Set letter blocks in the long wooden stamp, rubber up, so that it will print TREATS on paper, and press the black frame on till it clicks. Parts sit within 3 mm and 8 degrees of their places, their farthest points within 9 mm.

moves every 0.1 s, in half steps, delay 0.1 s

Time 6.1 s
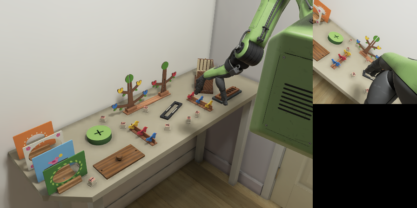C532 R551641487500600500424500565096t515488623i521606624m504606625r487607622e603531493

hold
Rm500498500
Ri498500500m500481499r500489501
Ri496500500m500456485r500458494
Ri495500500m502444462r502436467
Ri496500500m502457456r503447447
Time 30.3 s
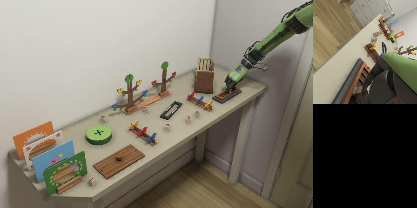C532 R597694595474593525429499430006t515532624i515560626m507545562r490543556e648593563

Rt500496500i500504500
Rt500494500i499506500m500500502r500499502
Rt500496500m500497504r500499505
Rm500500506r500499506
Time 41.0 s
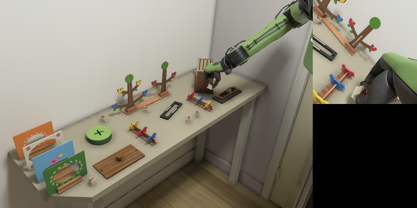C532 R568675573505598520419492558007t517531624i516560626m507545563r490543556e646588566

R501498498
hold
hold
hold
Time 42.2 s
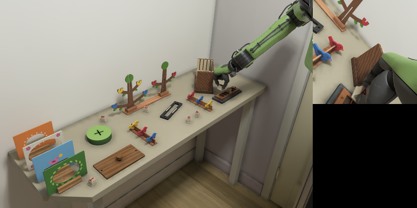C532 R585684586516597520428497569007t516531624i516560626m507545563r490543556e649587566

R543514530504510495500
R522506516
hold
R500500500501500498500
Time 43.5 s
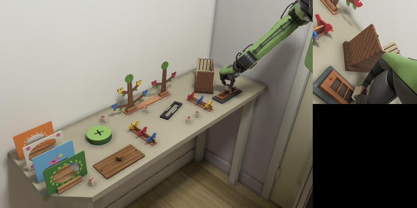C532 R593686592520596521432498573007t516531624i516560626m507545563r490543556e650585566

hold
R498506499501498498500
R499514497499496497500
R501518498
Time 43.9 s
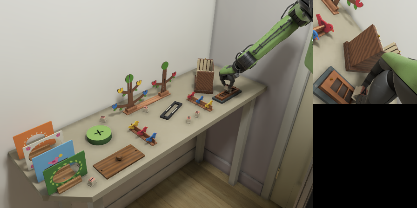C532 R592687592521595521431499572007t516531624i516560626m507545563r490543556e651586565

R500518500
R500518500
R500514500
R500510500500500500500
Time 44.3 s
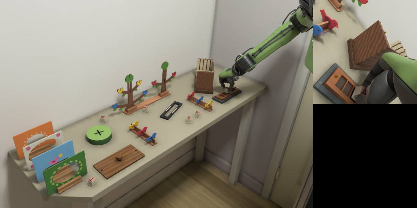C532 R593691592521596520431500572007t516531624i516560626m507545563r490543556e652592562

R498508499
R498508499
R500508500
R500506500500500500500
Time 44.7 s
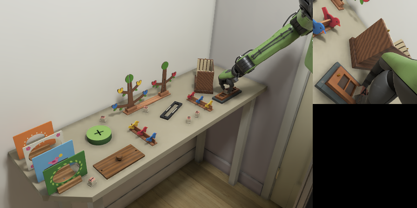C532 R592693592521596520430500572007t516531624i516560626m507545563r490543556e653595561

R500502500
hold
hold
Rt501507498i501493498
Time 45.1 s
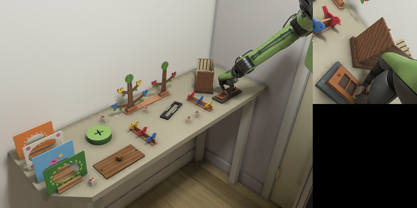C532 R592694592521596520431500572007t516531624i516560626m507545563r490543556e653596560

Rt500499500i500499500
Rt500498500i500501500
Rt500497500i500503500
Rt500497500i500504500
Rt500494500i500508500m500500502r500499502
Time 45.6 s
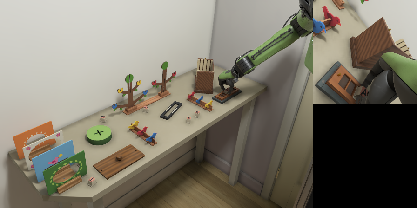C532 R592694592521596520431500572010t516528624i516562626m507545563r490543556e653596560

Rt499497500i499507500m500497504r500499505
Rm500498507r500499505
Rm499499508r500499506
Rr500499505
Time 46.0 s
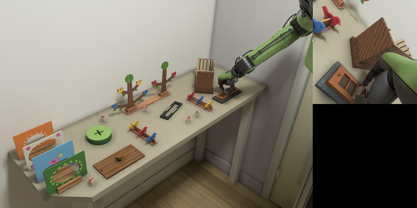C532 R592694592521596520431500572017t515524624i515570626m507543567r490542560e653596560

R500494500m499501504r500499504
R500486500m500500502
R500478500502498501500m500500502
R500472500r500500501
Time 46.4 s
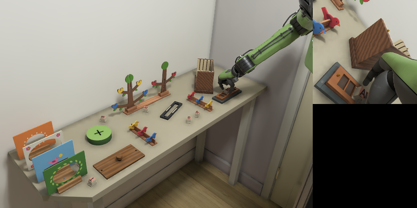C532 R592692592521596520431500572018t515524624i515571626m506543573r490541565e653594561

R502466501501500503500
R503460503
R501468484499490497500
R497484444492474491500
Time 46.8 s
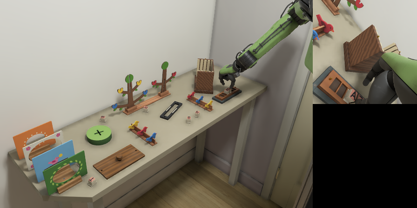C532 R593685593520596521430499572018t515524624i515571626m506543574r490541566e649583567

R494498414487462488500t500499500
R489506402487454488500
R487508401488450490500
R481506402491446495500
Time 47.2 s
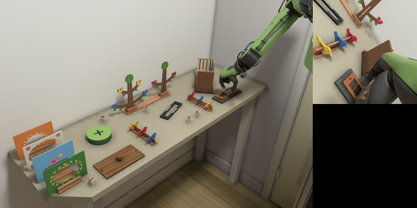C532 R591684577522595520415509551018t515524624i515571626m506543574r490541566e648579569

R476500404492446498500
R471494407495448503500
R470488411498448506500
R468484416499450508500
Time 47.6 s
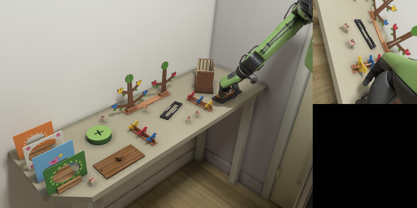C532 R586684557516596523402513514018t515523624i515571626m506543574r490541566e654586564

R471482428501456511500
R474482443503466511500
R482486465502478507500
R492494485
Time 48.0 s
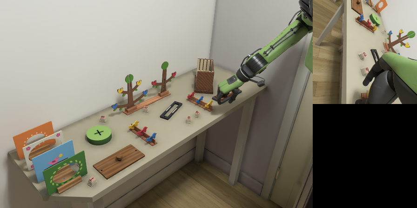C532 R579680541501596527402506482018t515523624i515571626m506543574r490541566e658592560

R497500497499498502500
R500500500
R500500500500500500500
B502500503
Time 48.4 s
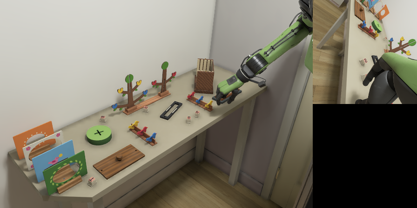C532 R578680539498596527402504478018t515523624i515571626m506543574r490541566e659592559

B508500511
B517500522
B526501533
B534501544
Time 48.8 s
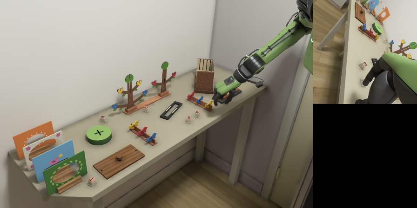C532 R572679537497596527403504475018t515523624i515571626m506543574r490541566e652593559

R494500498 B542502553
B548503561
B552503568
B556504572
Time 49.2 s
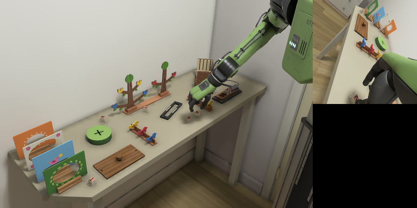C532 R541679524493596526408504460018t515523624i515571626m506543574r490541566e617593558

B559504576
B561504578
B560504578
B559504577
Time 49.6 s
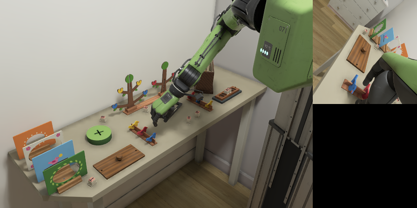C532 R502680496487596524420504441018t515523624i515571626m506543574r490541566e568593547

B556504573
B551504566
B545503559
B539503549
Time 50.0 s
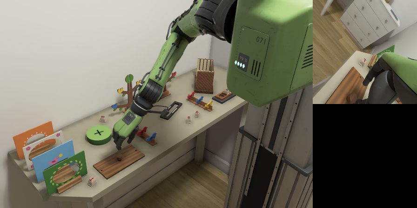C532 R470680461482596521435504424018t515523624i515571626m506543574r490541566e524593525

B532502540
B524501529
B515501517
R503498503 B506501508
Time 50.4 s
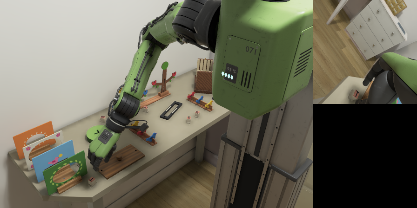C532 R456680438480596518445504417018t515523624i515571626m506543574r490541566e500593508

hold
hold
hold
hold
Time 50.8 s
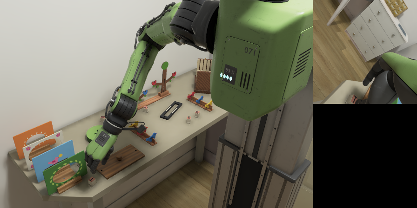C532 R455679436480596518446504416018t515523624i515571626m506543574r490541566e498592507

hold
R500500500
hold
hold
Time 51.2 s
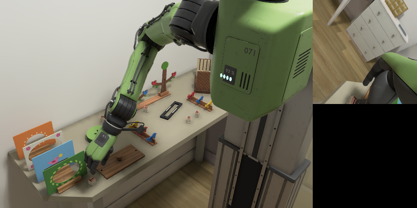C532 R455679435480596518446504416018t515523624i515571626m506543574r490541566e498592506

hold
R489514507501502503500 B500500500
R481526515501502504500
R477534520503502505500
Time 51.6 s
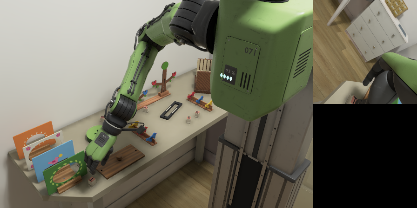C532 R454680436479596518445504416018t515523624i515571626m506543574r490541566e499593506

R476538522503502505500
R480532517501502504500
R488524513501502503500
R494512506
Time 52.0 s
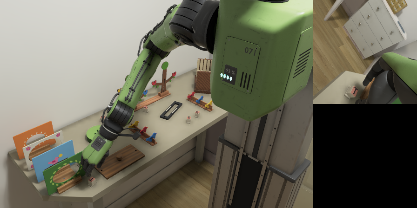C532 R449688440476595520444503417018t515523624i515571626m506543574r490541566e503599504

hold
hold
R496512492499502502500
R494522486498502506500
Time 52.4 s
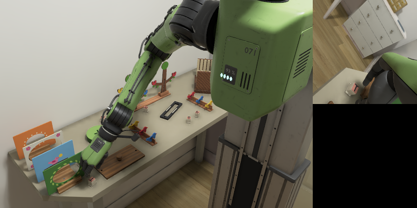C532 R448689441476595520444503417018t515523624i515571626m506543574r490541566e504600504

R495528484
R498530487499500504500
R498526493
R499520497499500502500
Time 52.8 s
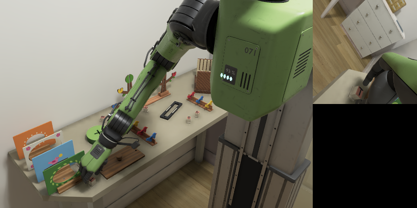C532 R447695438473594520443501418018t515523624i515571626m506543574r490541566e510609499

hold
R500504500
R500500500
Rt500505500i500493499
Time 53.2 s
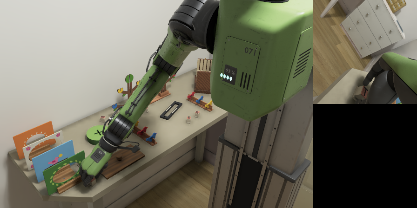C532 R447698438472594519443500418018t515523624i515571626m506543574r490541566e511611497

hold
Ri500494500
Rt500504500i500496500
Rt500503500i500496500
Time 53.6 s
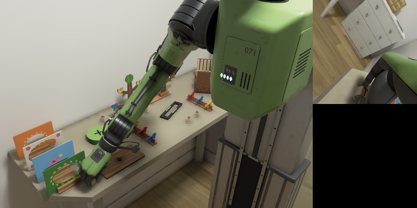C532 R447698438472594519443500418011t515528624i515564625m506543574r490541566e511611497

Rt500504500i501495500
Rt500504500i500497500
Rt500504499i500496499r500500499
Rt501509497i501491496m500500497r500500497
Rt501513496i502486495
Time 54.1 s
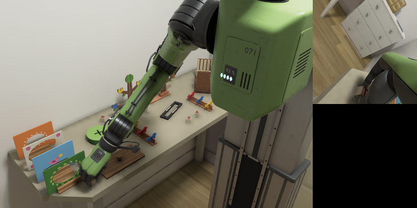C532 R447698438472594519443500418007t515530625i515562626m506543574r490541566e511611497

Rt501513496m500500497r500500497
Rt501514496i502487496m500500497r500500497
Rm500500497
Rm500500497r500500497
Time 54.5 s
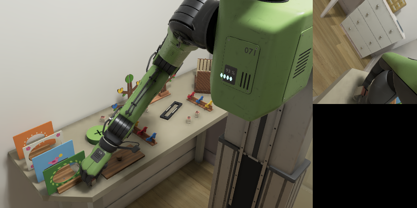C532 R447698438472594519443500418006t515531624i516560625m506543571r490541562e511611497

hold
R500496500m500500497r500501497
R500490500
R500482500
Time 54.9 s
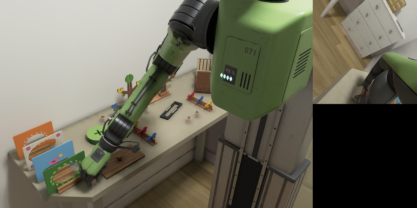C532 R447697438472594519443500418006t515531624i516560625m506544567r490541559e511611497

R500476500501500498500m500500497r500501498
R500468500
R497458501501500498500
R499446496499498497500t502514496m500501499r500501499
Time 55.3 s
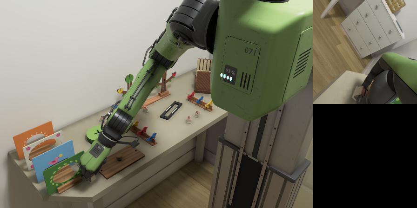C532 R447691438473594519443501418006t515531624i516560625m506544564r490542556e508607500

R502438486496494494500
R505442478494492494500
R508452475494492494500
R507470479495494496500
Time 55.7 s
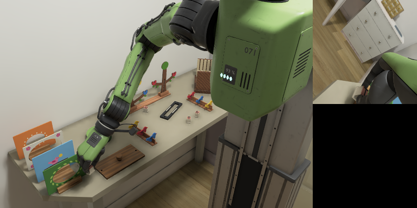C532 R447679435476596515446500416007t515531624i516561625m506544563r490543556e496593505

R504486489
R503496499498500499500
R502500501
hold
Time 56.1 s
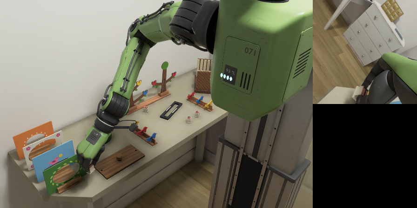C532 R448676433478597513448499415007t515531624i516561625m506545563r490543556e491589506

B499500498
B498500491
B495500482
B492500472
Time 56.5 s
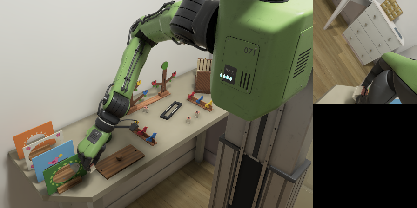C532 R449677435478597513446499416007t515531624i516561625m506545563r490543556e493589506

R501498503500500500500 B490500463
B488501454
R502500501 B485501446
B483501440
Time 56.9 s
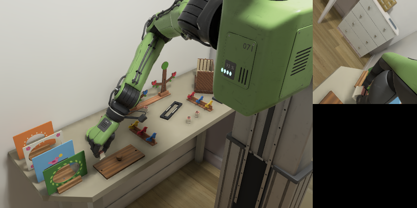C532 R455676452480597516437500423007t515531624i516561625m506545563r490543556e505588517

R502500501 B482501435
B481501429
R500500500 B480501424
B479502421
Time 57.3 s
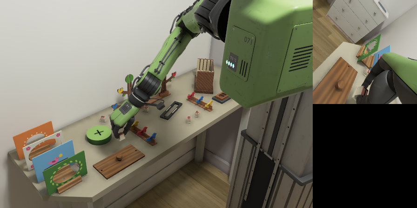C532 R471677479483597520422499437007t515531624i516561625m506545563r490543556e532589531

B478502419
B477502419
B478502419
B478502420
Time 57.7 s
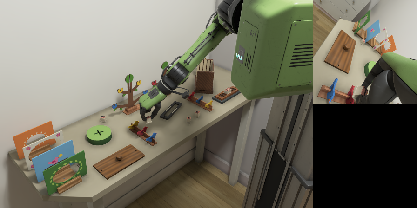C532 R497677506489597523409499458007t515531624i516561625m506545563r490543556e569589542

B479502423
B480502428
B482502432
B483501438
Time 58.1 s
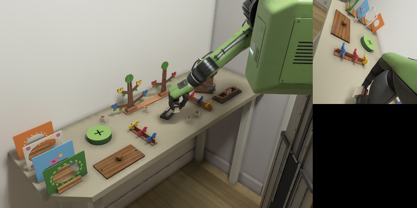C532 R527677525494597525402499480007t515531624i516561625m506545563r490543556e605589543

B485501445
B487501451
B490501459
B492501468
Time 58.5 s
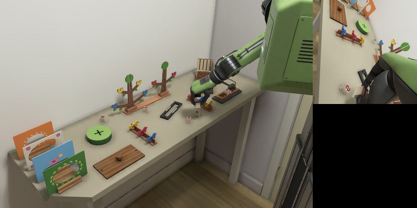C532 R549677534498597526400499495007t515531624i516561625m506545563r490543556e631589539

B494501478
R498498499 B497501487
R496498499
hold
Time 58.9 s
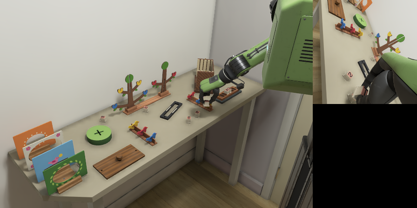C532 R557676536500597526400499501007t515531624i516561625m506545563r490543556e641589536

R498500499
hold
hold
hold
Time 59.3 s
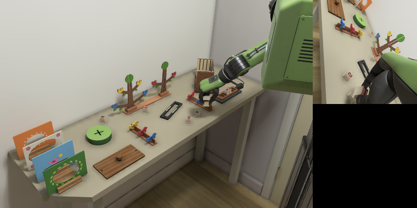C532 R557676536500597526400499501007t515531624i516561625m506545563r490543556e642589536

hold
R506506514499508497500 B500500500
R515512532499516496500
R525518554498524493500
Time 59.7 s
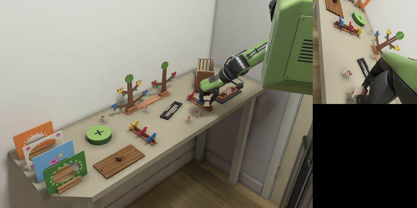C532 R558677538502597526400500505007t515531624i516561625m506545563r490543556e641588536

R532520569498530493500
R538520586501538492500
R543516596502542494500
R546514599504542495500
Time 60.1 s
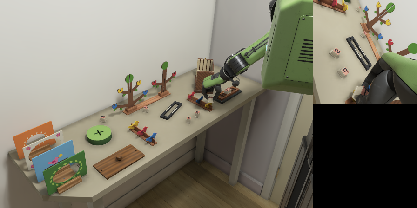C532 R566681554513596523404506529007t515531624i516561625m506545563r490543556e639585540

R549512597507542498500
R554514593507540498500
R558514588508538501500
R555512577508534501500
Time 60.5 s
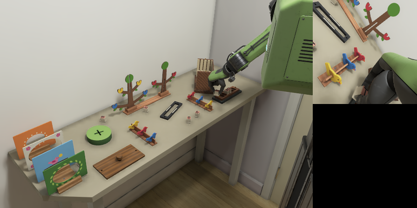C532 R577684574521595521417505556007t515531624i516561625m506545563r490543556e636581543

R551510565508530501500
R539506548506522500500
R528504532504514499500
R514502515503508499500
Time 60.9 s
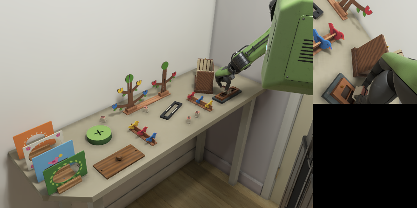C532 R587686587525595521430502572007t515531624i516561625m506545563r490543556e637583542

hold
R498500499
hold
hold
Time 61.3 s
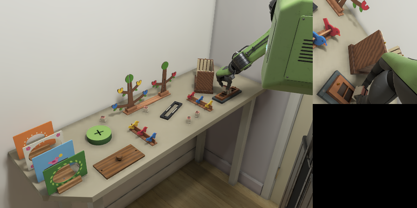C532 R589686588525594522432502573007t515531624i516561625m506545563r490543556e637583541

R500506500500500500500
R498514499
R498518499
R498520499500498500500
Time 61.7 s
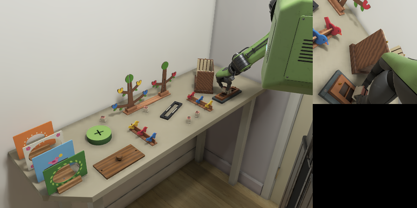C532 R589688588525594522432501573007t515531624i516561625m506545563r490543556e638586540

R498518499
R500514500500500500500
R498510499
R500508500
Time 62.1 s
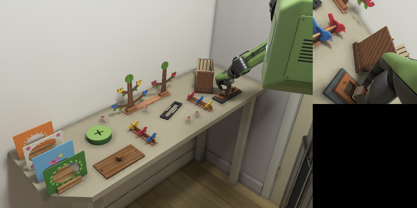C532 R589692588525594522431501573007t515531624i516561625m506545563r490543556e638592537

R500508500
R500508500
hold
hold
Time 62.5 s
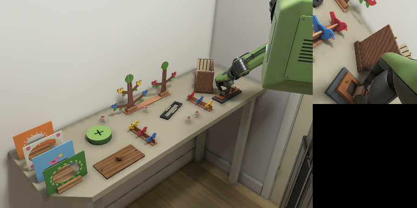C532 R589694588525594522431501573007t515531624i516561625m506545563r490543556e638594535

hold
Rt501507498i501494498
Rt500501500i500499500
Rt500498500i500502500
Rt500497500i500502500
